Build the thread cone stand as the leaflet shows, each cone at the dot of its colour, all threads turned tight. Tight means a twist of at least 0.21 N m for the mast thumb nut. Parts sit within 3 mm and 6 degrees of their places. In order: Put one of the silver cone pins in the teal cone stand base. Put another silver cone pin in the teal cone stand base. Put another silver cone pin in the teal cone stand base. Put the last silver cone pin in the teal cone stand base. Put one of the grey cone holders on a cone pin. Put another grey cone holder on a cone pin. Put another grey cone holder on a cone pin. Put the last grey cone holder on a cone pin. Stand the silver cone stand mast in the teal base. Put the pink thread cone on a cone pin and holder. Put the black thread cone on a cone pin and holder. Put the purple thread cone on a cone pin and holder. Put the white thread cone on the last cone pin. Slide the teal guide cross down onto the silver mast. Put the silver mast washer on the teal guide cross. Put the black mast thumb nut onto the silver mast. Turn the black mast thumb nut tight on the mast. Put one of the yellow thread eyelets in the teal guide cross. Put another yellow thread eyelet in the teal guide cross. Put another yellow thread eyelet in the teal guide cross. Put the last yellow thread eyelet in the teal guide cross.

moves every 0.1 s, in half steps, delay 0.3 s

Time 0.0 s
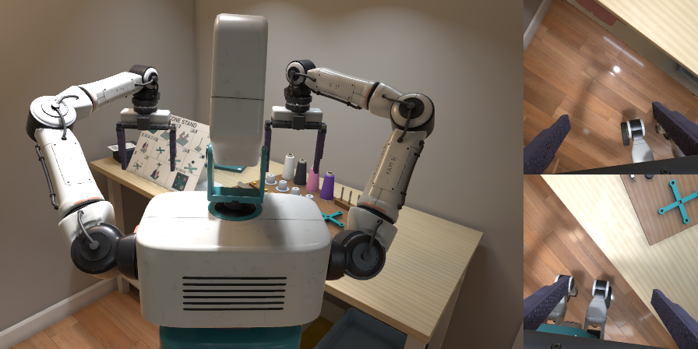C523 R526598498500600500600500509128e583544450 L422610514500600500600500509128e393557446

hold
R500496500 L500496500
R500486500e500486500 L500486500e500486500
R500474500e500472500 L500474500e500472500
R500462498e500462500 L500462500e500462500
R500454500e498458500 L500454500e502458500
R500450500e498458500 L500450500e502458500
R500456500e500460500 L500456500e500460500
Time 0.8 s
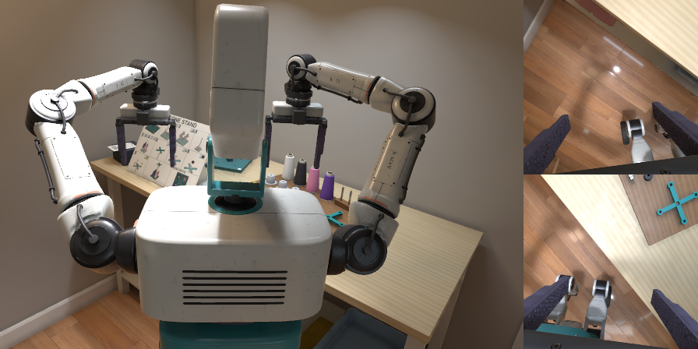C523 R526594498500600500600500509128e583541450 L422606514500600500600500509128e393554446

R500458500e500460500 L500460500e500460500
R500460500e500460500 L500460500e500460500
R500460500e500460500 L500460500e500460500
R500460500e500460500 L500460500e500460500
R500462500e500460500 L500462500e500460500
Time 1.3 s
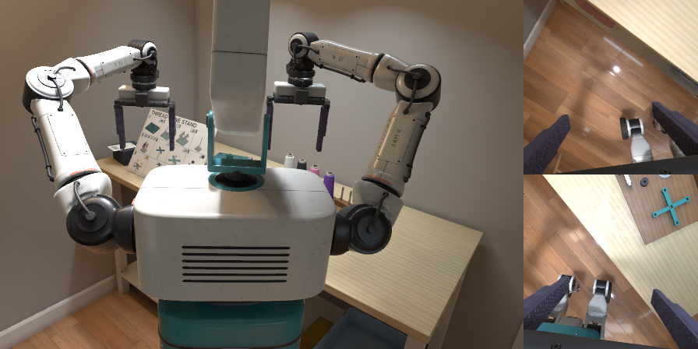C523 R526581498500600500600500509128e583529450 L422593514500600500600500509128e394542446

R500464500e500460500 L500464500e500460500
R500460500e500460500 L500460500e500460500
R500458500e500460500 L500458500e500460500
R500462500e500460500 L500462500e500460500
R500468500e502462500 L500468500e498462500
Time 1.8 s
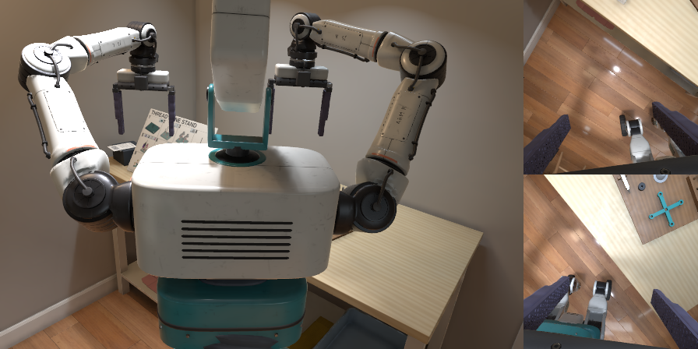C523 R526570498500600500600500509128e583518450 L422582514500600500600500509128e394531446

R500476500e504466502 L500476500e496468500
Re502482502 Le496482500
hold
hold
hold
